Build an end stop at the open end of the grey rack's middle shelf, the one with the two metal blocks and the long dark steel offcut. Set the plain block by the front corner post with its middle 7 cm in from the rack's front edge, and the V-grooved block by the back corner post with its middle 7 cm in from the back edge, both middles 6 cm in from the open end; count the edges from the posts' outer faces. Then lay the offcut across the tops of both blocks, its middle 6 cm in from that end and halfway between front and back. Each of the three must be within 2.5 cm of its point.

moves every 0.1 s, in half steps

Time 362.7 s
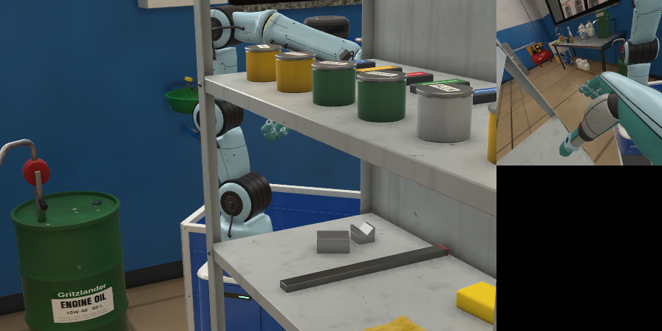C517 R523604673461565435415501553114t518487647i525624648m505625649r485625645l467623622e482549752

hold
R499502499500498500500t500501500r500497500l500498501
R499504496499494499500t500510503i500495502m500497501r500495500l500496502
R496510490499486499500t500501500i500498500m500498500r500499500l500499500
R491518483496476499500t500502501i500496501m500495500r500498500l500499501
R485528475494466497500t500502500i500496500r500495500
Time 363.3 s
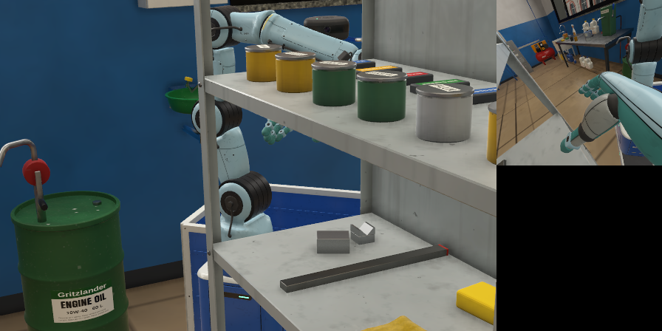C517 R523605671465565432412502547112t518491648i525621649m505622649r485622645l467621623e480549753

R481534471493458496500t500504500i500495500m500496500r500495500
R480538466491454495500t500505500m500495500r500495500l500496502
R478540465491452495500t500503500i500497500r500496500l500498501
R480540464491452495500t500504500i500496500m500495500r500495500l500496502
R480540464491450495500t500504500i500495500m500495500r500495500l500495502
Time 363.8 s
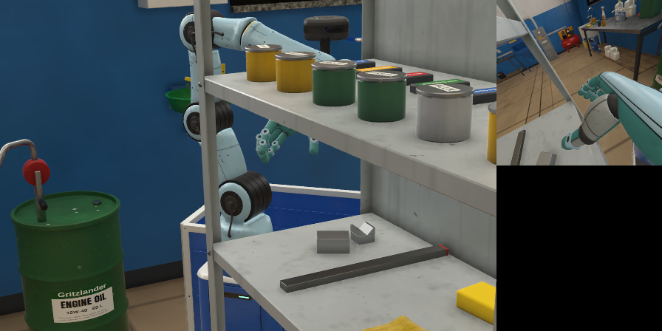C517 R520613664491561421402507517099t518497648i525614649m505615649r485614645l467617625e467552762

R481540462491450495500t500504500i500496500m500495500r500495500l500494503
R478540462491450495500t500504500i500497500m500495500r500497500l500499500
R479540461491450495500t500509501i500496501m500498500l500499501
R477540461491450495500t501523500i500488501m500494500l501499501
R479540461491452495500t500499500i500501500m500499500
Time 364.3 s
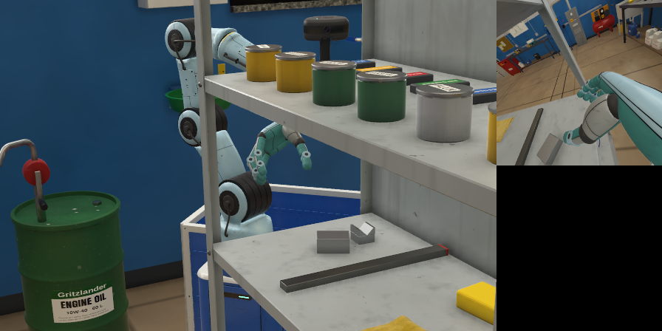C517 R517621655522556420402510481080t518509649i525606650m505609649r485610645l467613627e456559777

R478538462491452495500t500507500i500496500m500496500
R481534468494458494500t499487499i500506499m500502500e536536598
R484526476494468494500e544532578
R490516485497480497500e535524550
Re520514525
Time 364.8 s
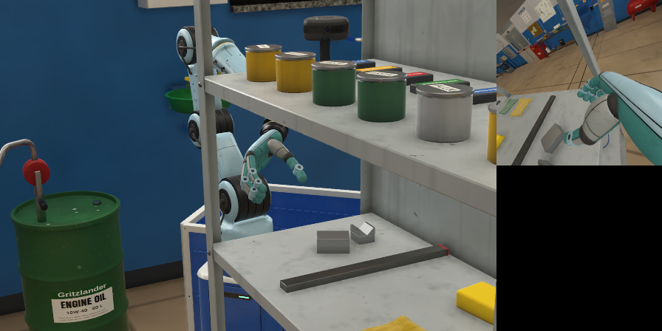C517 R515628649545551427412512455086t517504648i525608649m505608649r485610645l468610629e462565795

R497502497
hold
hold
hold
R501500499499498501500
R507494496497494503500
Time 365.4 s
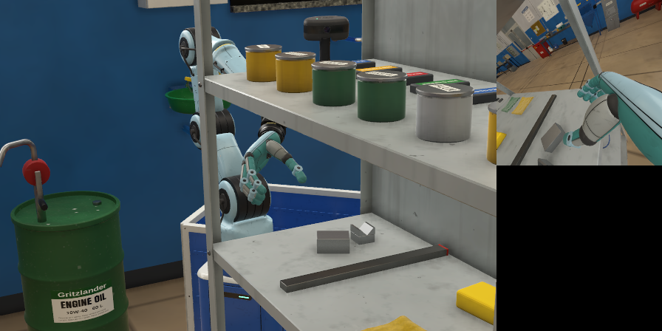C517 R515628648546551427413512453087t517503648i525608649m505608649r485610645l468610629e462566796

R517486488495486509500
R531474480490478516500e510506498
R542464471486468526500e514512497
R555454466481458534500e517520497
R564448465477448544500e521524498
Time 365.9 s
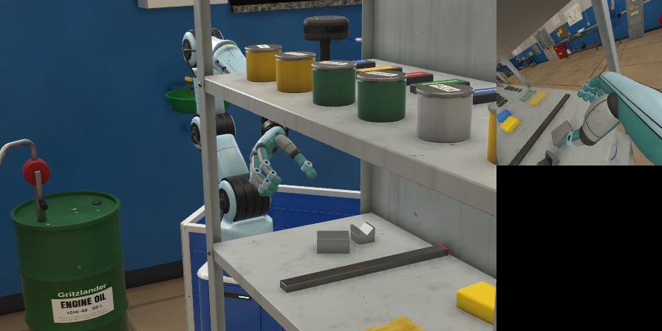C517 R523622644552553433424494436088t517503648i525608649m505608649r485610645l468610629e465568796

R572448466474442553500e525530497
R576452470470436563500e528536494
R576462476469434570500e531542491
R572476480466432578500
R563490486466432584500
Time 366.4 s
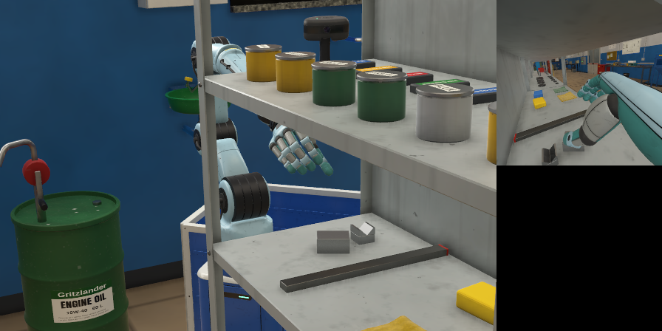C517 R538614638551566445472452417088t517503648i525608649m505608649r485610645l468610629e471574793

R552508489466434587500
R538524492468436588500
R523538494471440588500
R508548494472444587500
R496554493476450582500e528558477
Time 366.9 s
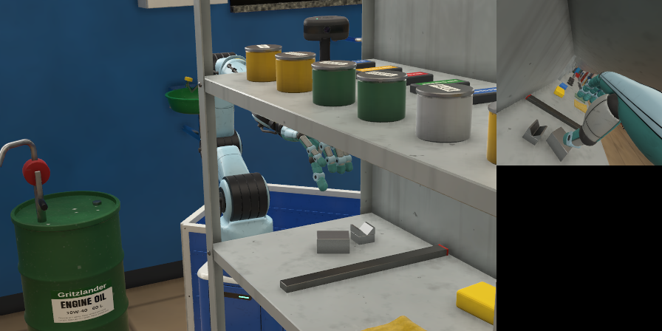C517 R543621636527580447544441432088t517503648i525608649m505608649r485610645l468610629e477585789

R484556493480454575500e526556475
R477554492486460567500e524552478
R473548493490468557500e519544480
R474540495492476545500e514534483
R479528496494482533500e508524489
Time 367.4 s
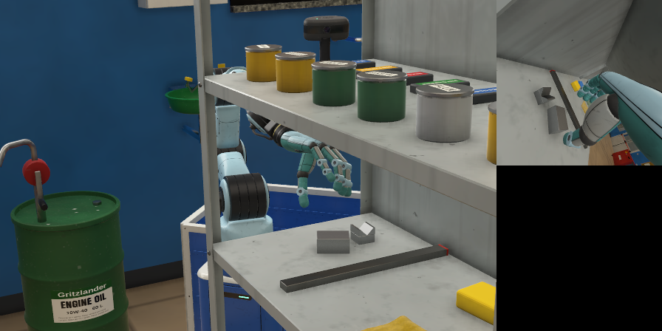C517 R538631635504582443580463453088t517503648i525608649m505608649r485610645l468610629e482595785

R486518497498490520500e507514493
Re504506496
R500502500500498503500
R500498500
hold
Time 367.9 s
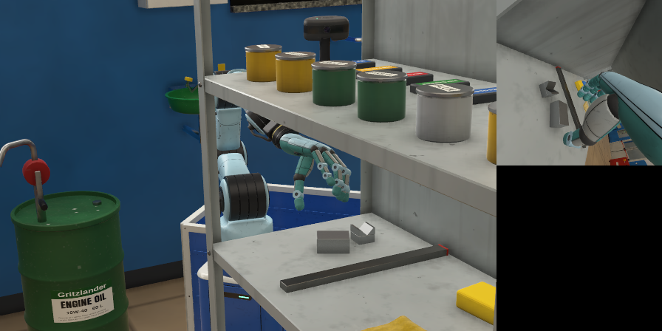C517 R536633635501581442584468456088t517503648i525608649m505608649r485610645l468610629e483597784

R500500500
Ri500501500m500501500
R501502499501498501500
R503502494503494503500e507484487
R505506489507486504500e514470471
R510510481510480507500e519458454
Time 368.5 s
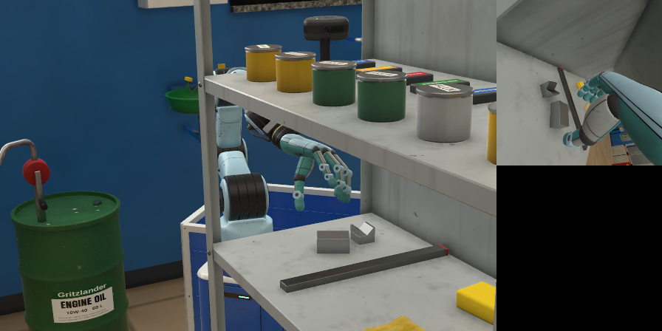C517 R537633634503583444586470460089t517503648i525609649m505609649r485610645l468610629e484595782

R511514474513474510500e523448436
R514516469514468511500e524450420
R516516466516466512500
R518520464516464512500
R516522466516466512500
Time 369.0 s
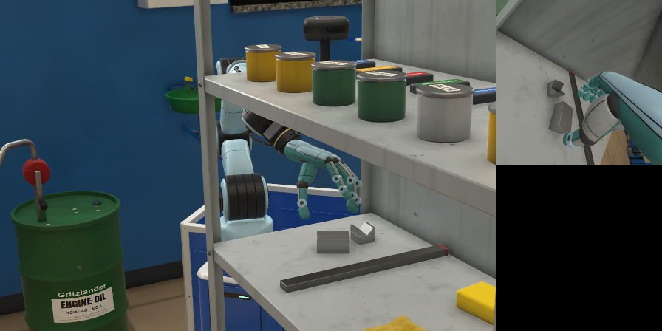C517 R540637628507589454596481478089t517503648i525609649m505609649r485610645l468610629e488586766

R515524467514468511500
R512528473513476510500
R508534480509482505500
R504530487
hold
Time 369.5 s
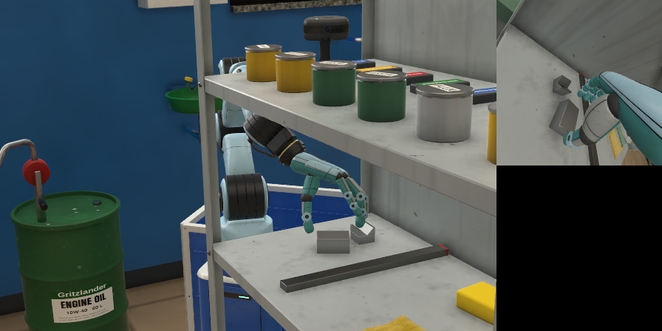C517 R542644623508592462599488492089t517503648i525609649m505609649r485610645l468610629e491583751

hold
hold
R500506497
R499514496
R498526493
R497534492501500501500t500502500i500499500m500498500r500498500l499499500
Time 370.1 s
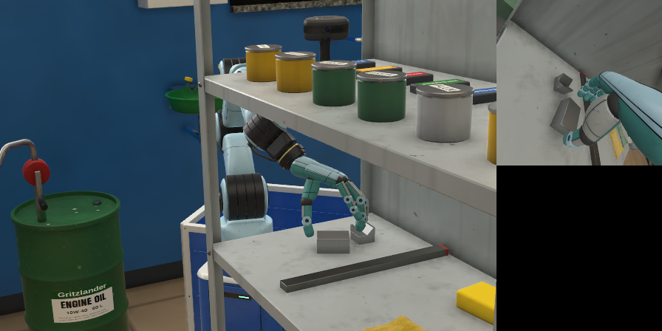C517 R542646622509592462599487492089t517503648i525609649m505609649r485610645l468610629e491584750

R498540490t500501500i500500499m500499500r500497500
R498538490t501510501i500495501m500497500r500495500l499497501
R498528493t500501500i500499500m500499500r500499500
R500518497t500504500i500496500m500496500r500497500l499498500
R500510500t500504500i500495500m500493500r500494500l500496499
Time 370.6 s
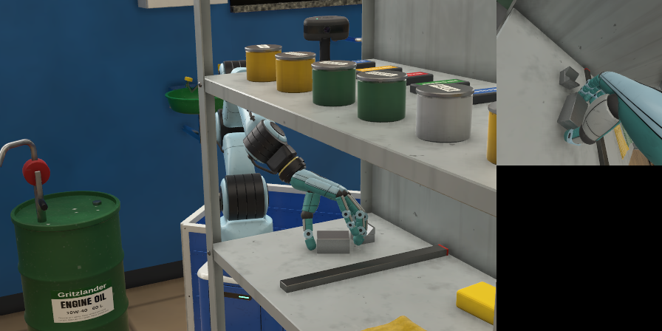C517 R542652621508592462599488492081t517508648i525606649m505606649r485606645l468602631e491585747

Rt501508500i500491500m500490500r500491500l500493499
Rt501511500i500489500m500489500r500489500
Ri500491500m500495500r500495500l499501499
R501506499t502498500i500496500m500500499r500495500l499499500
Rt503514499i500494499m500496499
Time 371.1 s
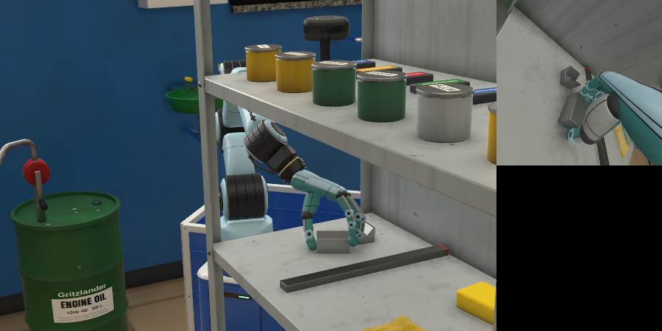C517 R542652621507592462599489492068t516511648i525596650m505597649r485594645l467596630e491585747

Rt504531495i500486498m500491498l500497500
Rt505545490i499479496m500488498
R501498501m500488498
R501490504t505544489i499475495m500484497r500497500l500498500
R500478506t505543490r500496500l500497500
R500470506i500475496
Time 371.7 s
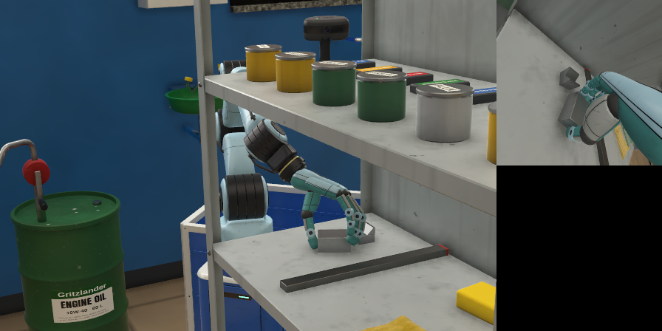C517 R542651621508592462599488492064t517514648i525596649m505597649r485589645l467592630e491585748

R500472506t503540491i500476496m501485497
R500482503t502536493i500479497m501486498
Rt502532494i499481497m500487498
Rt502529495i499482498m500488498
R500496500t501527496i499483498m500489498
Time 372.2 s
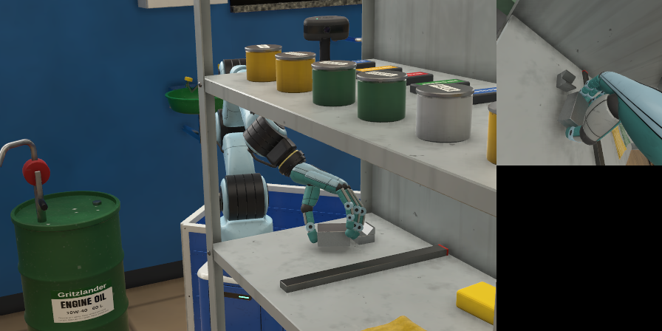C517 R542648622508592462599488492065t517514648i525596649m505597649r485589645l467591630e491584748

Rt501526496i499484498
Rt501527496
R499498501t501532495i499482498m500488498
R493498502500504500500t502535493i500480497m500487497
R486498503500510500500t502538492i500478496m500486497
R472496506500520500500
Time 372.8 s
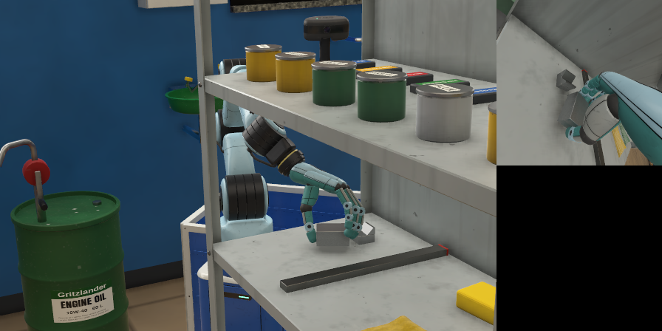C517 R541648622507592462599488490064t517514648i525596649m505597649r485589645l467591630e491584749

R459496508500528500500
R446496509500534500500
R438496510500540500500t501536493i499479497
R431496511500544500500
R431494511500546500500t501534494i499481497m500487498
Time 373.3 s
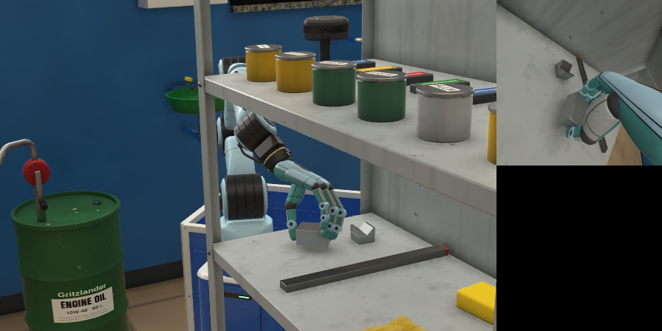C517 R530648623498592462593488466064t516514648i525595649m505597649r485589645l467591630e490584759

R430494513499546501500t502533494
R429494510500546503500t502532494i499482497
R429494510500546503500t501531495m501488498
R429494510501546501500
R429496510500546500500
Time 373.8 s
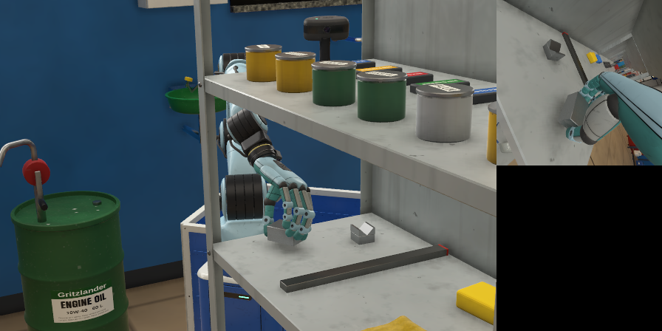C517 R515647626486592464577488438065t516514648i525595649m505597649r485589645l467591630e490582769

R429496510499546501500
R429498510500546503500t502533494
R431500508500544503500
R437506508501540501500
R444510507499536501500t502535493i500481497m500487497
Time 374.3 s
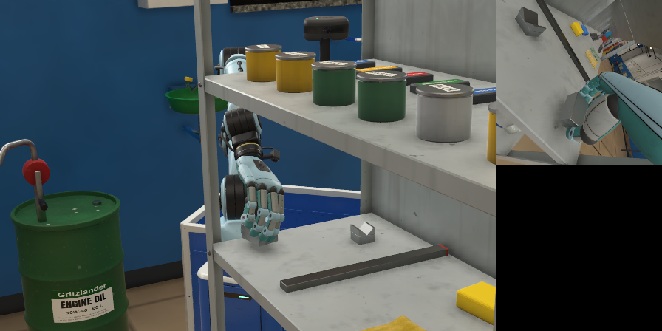C517 R500648628475592471553488416065t516514648i525595649m505597649r485589645l467591630e491579775

R459518505500528503500
R472524503500518503500
R484524502501510501500
R493522502t501526496i499485498m500490498
Rt500509500i500495500m500497500
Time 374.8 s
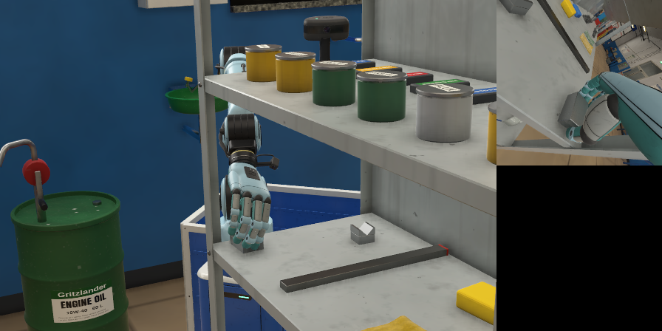C517 R493652629471592475542488410065t516514648i526595649m505597649r485589645l467591630e491579775

R500506500t500499500i500501500m500500501
Rm500501500r500501500l500501500
Rt501499500i500501500r500502500l500502500
Rm500501499
Rt501497500i500503500m500502500r500504500l500504500
Rt502493500i500506500m500506500r500509500l501506500
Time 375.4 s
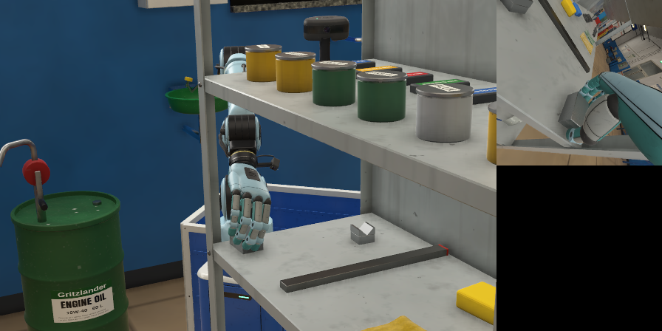C517 R493652628471592475542489410069t515512648i526598649m505600649r485591645l467594630e491579775

Rt503489500i500510500m500509500r500515500l500514499
R499504501t504488500r500515500l500514499
R503494503t504490500i499504500m500503500
R506480506t505493500
R517458505500500497500t501500500
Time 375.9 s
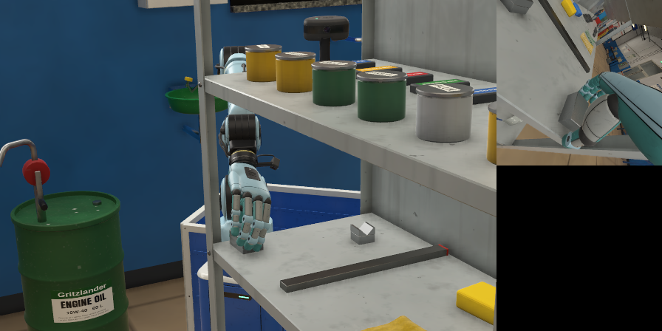C517 R494652629471592475542489410091t519499648i525608649m505608649r485608645l467608629e491578776

R530442507501500493500t499504500
R550442506505500486500t498505500
R569450506510500479500t499502500m500499500r500499500l499500500
R591464504512500470500t500504500i500497500m500497500r500497500l499500500
R608476504515498464500t500505501i500499500m500499500r500495500l500498500
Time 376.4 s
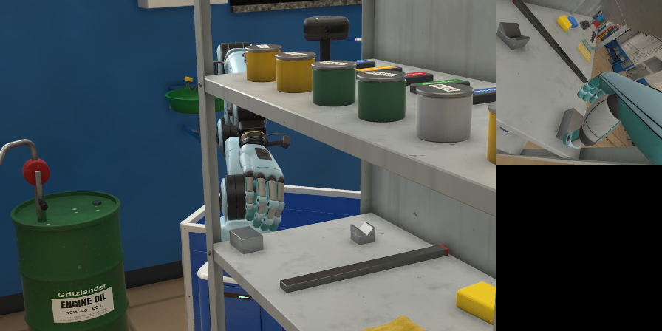C517 R505641630481596479540488409086t518503648i525607649m505607650r485607645l467606630e488576776

R617484502516498460500t500519500i500492500m500496499l500499500e488492469
R620492502518498459500t500502500i500499500m500498500r500499500
R622496501516500457500t500502500i500497500m500495500r500497500l499500499
R622500501516500457500t500499500i500496500m500495500r500495500l499501499
R624504501516500457500i500496500m500495500l499502498
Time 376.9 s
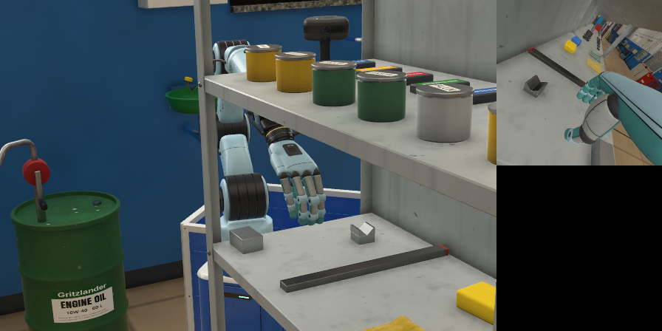C517 R531639631508599490537488408073t518511648i525602650m505601649r485602645l468599632e486574768

R622506501516498457500i500496500m499495500r500495500l499502498
R616510501516498460500t500503500i500496500m499495500r500495500l499498498
R605514501515500462500t500504500i500496500m500496500l500499499
R582522501512500470500i500496500m500497500r500497500l500497500
R558528500507500479500t500508499i500496499m500497499l500498500
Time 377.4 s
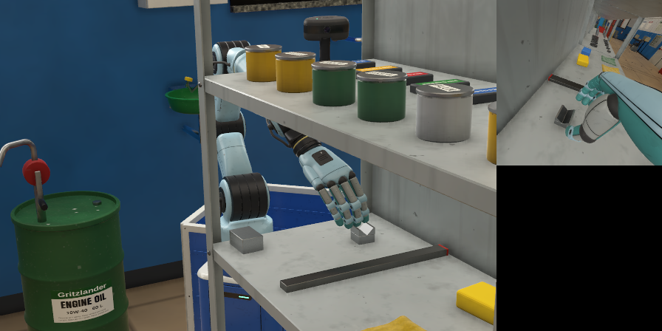C517 R555641632534594501535488407061t518516648i525595650m505594649r485595645l467599630e487573760

R533524501t501519497i500490499m500494499
R516514501501500493500t499500500i500499500m501500500
R504504501t499495501m500502501
hold
hold
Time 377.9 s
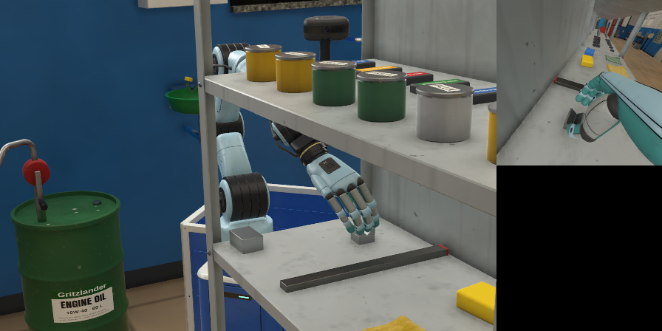C517 R559644632539592503534488407056t517519648i525593649m505593649r485594645l467597630e487575758

hold
R499508501500502500500
R497518506t501502500i500498500m500498500r500498500l500498500
R499530507t501504499r500497500l500497500
R502534507t501512498i500494499m500497499r500493500l500494500
R504532504t500503500i500497500m500497500r500498500l500498500
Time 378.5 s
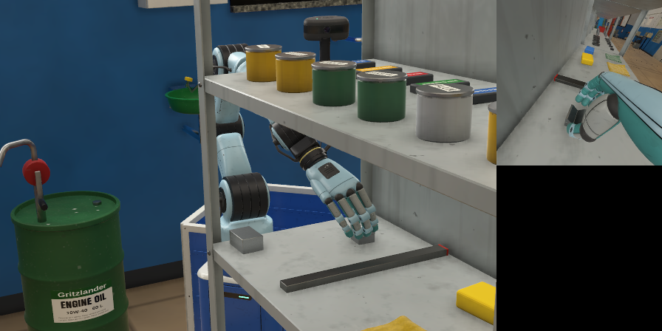C517 R559648633539592502533488406050t518523648i525590649m505592649r485591645l467593630e487575758

R503526503t500503500i500495500m500494500r500496500l500496500e499514499
Rt500503500i500494500m500492500r500494500l500494500
Rt500508500i500491500m500490500r500491500l500490500
Rt500504500i500499500m500497500l500494500
Rt501514497i500493499m500498499l500497500
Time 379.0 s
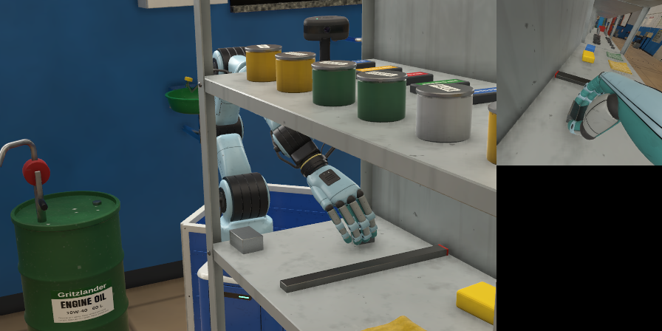C517 R559651633539592502533488407037t518528648i525583649m505583650r485581645l467583630e487577758

Rt503530490i500485495m500495497
Rt504539485i500479493m500490496
Rt504536486
Rt504537486i499475493m501486496r500497500l500497500
R500490500
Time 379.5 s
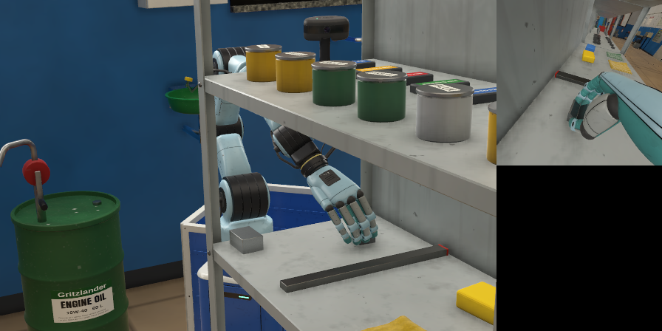C517 R559651633539592502533488406034t518532647i525584649m505584649r485579645l467582630e487577758

R497482500
R496472499
R494468497
R494472497
hold
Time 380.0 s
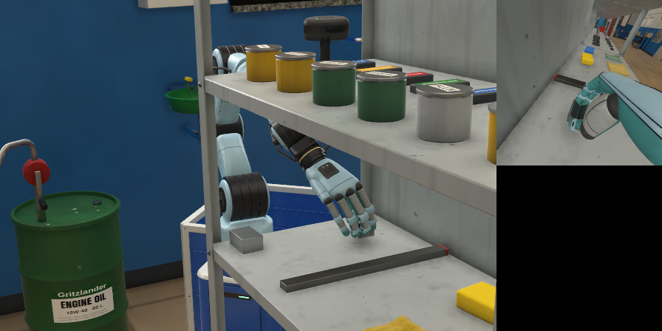C517 R559647633539592502533488407034t518532647i525583649m505583649r485577645l467580630e487576759

hold
hold
hold
R502498516
R503496534
R504494562499500499500
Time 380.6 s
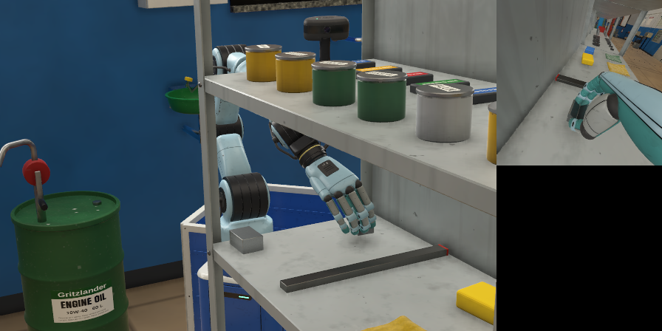C517 R559646636539592502533488406034t518532647i525583649m505583649r485577645l467580630e486576761

R507492585
R509494603
R513496607500502500500
R514502594501502501500
R514510575
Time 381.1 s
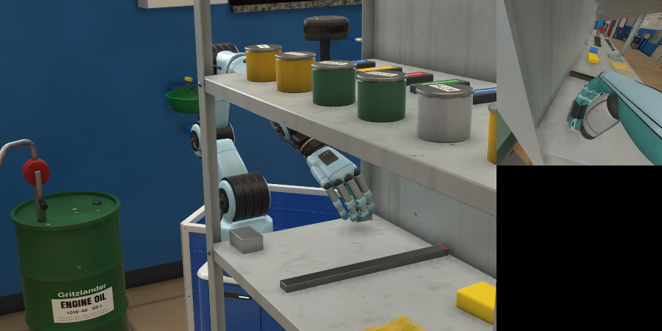C517 R561646656539592501532487406034t518532647i525583649m505583649r485577645l467580630e477577776

R509520548
R505526527501500501500
R502524513
R501522504t503528491i499481495m500490497
Rt501510498i500494499m500496499
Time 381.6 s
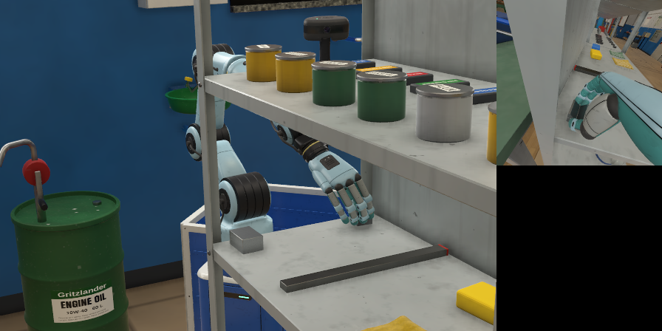C517 R562651661539592501532488406034t518532647i525584649m505584649r485577645l467580630e473577778

Rt500499500i500501500m500501500
Rr500501500l500501500
R499500501i500501500m500501500r500502500l500502500
Rt500499500m500501500
Rt500498500i500502500m500503500r500504500l500504500
R500500500t500491500i500506500m500507500r500508500l500509500
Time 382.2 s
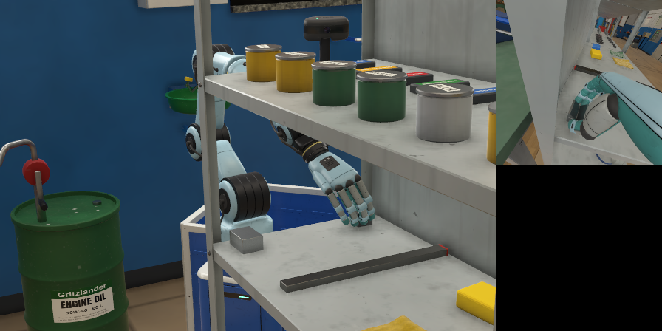C517 R562651661539592501532488406040t518529648i525586650m505586650r485580645l467583630e473577778

Rt500489500i500510499m500508499r500513500l500512500
Rt500492500i500506499m500505499
Ri500502500m500501500
R497490500i500498500m500499500
R497478500e499504507
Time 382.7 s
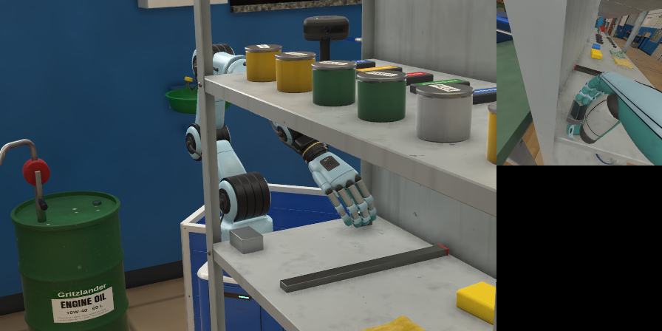C517 R562651661539592501532488406056t518519648i525594649m505593649r485593645l467594630e473577778

R493458499m500499500
R489444497
R489440492
R491448486
R497466475
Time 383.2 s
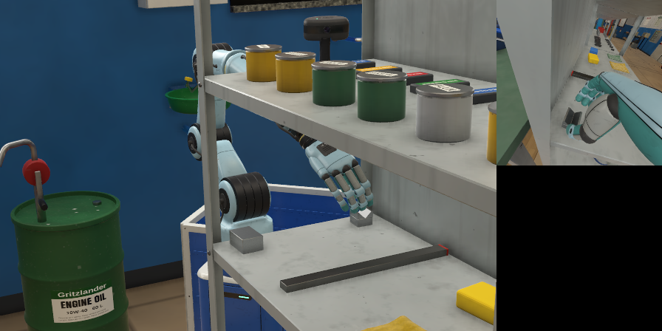C517 R560641659539592501532488406056t518519648i525593649m505592649r485593645l467594630e473577780

R502482463
R506500456
R509508456
R506508467
R504506482
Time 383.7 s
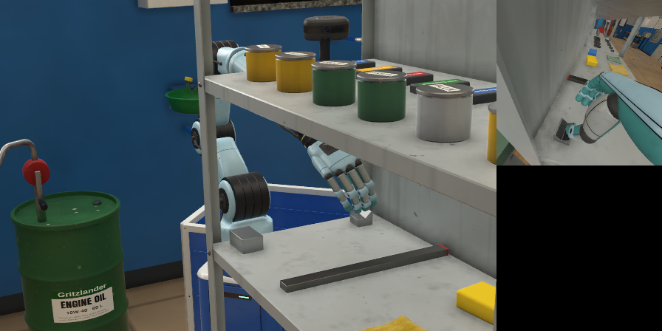C517 R561640652539592502532488406056t518519648i525593649m505592649r485593645l467595630e478574774

R501502493
hold
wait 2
Rt500498501i500503501m500497499
Rt500490502i498512502m500481489r500490497l501496500
Rt499478501i495523501m501466469r501467479l505473493
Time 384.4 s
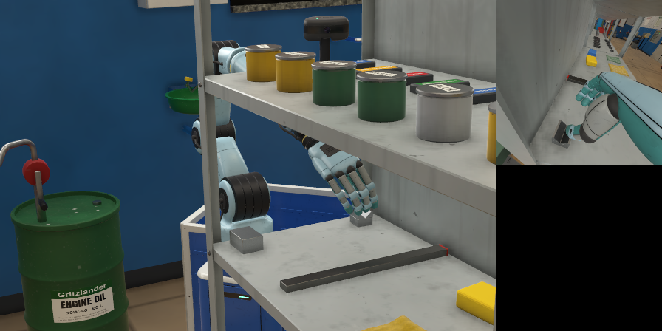C517 R561640651539592501532488406058t518516649i525597650m505586647r485591644l467594630e478574773

Rt500474499i494525498m502465448r502458455l508455472
Rt500478498i495519497m502479455r503467442l506458448
Rm501493471r501487456l504479453
Rr501498479l500497470
Rm500500496
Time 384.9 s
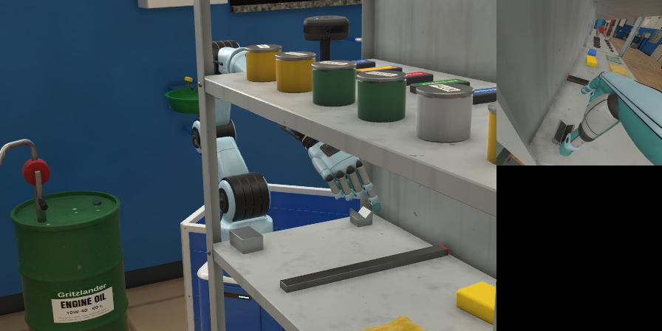C517 R561640651539592501532488406082t518488647i518624648m507551590r488547581l475546576e478574773

Rt500504501i500499500r500500498l500501495
R499500496500498500500t500507501i500496501
R498500490t500510501i500493501
R498502484t500511500i500491501
R498502479t500511500i500490501
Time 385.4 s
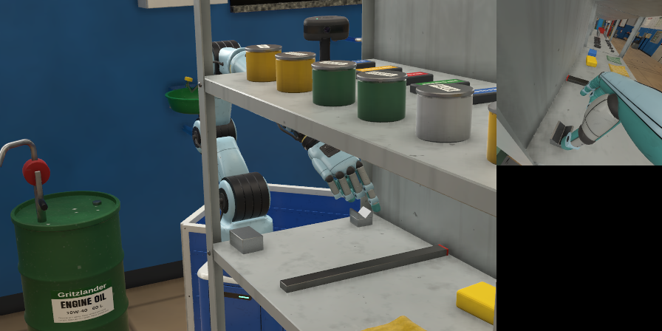C517 R561640649539592502533488406068t518498648i518616649m507552589r488547579l474547571e479574772

R497504469500498500500t500510500i500490500
R496502460t500510499i500489500
R495506453t500510495i500489498
R495508448500498500500t500511487i500490492
R493510441499498499500t501511483i500490487
